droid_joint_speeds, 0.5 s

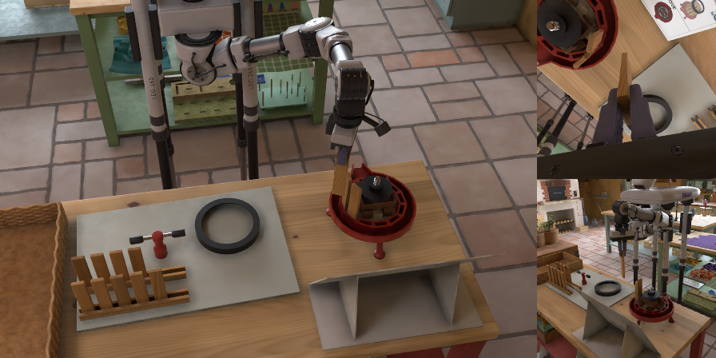R joints -74 111 76 76 72 108 -72, 708 297 372, 1 0 -100, 90 -44 1, 9. Torso joints 676. Base. Camera 1698 -50 1439, -66 11 -74, 16 99 0

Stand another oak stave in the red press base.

[0.00, -0.08, 0.11, -0.38, 0.16, -0.02, 0.54, 1.00, 0.000, 0.000, 0.000, 0.000]
